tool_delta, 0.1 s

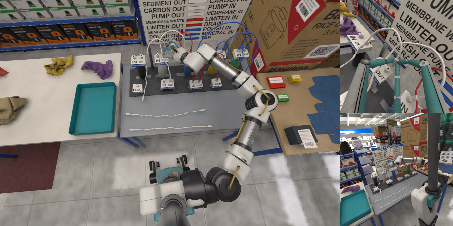R -27 692 710, -52 39 76, 82 -2 57, 6, tips 0 -12 198, 4 7 196, -3 7 196. Base. Camera 1739, 0 93 36, 100 0 0

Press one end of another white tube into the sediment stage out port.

R493500512501504502533t500531487i471479482m529479482 B500500500
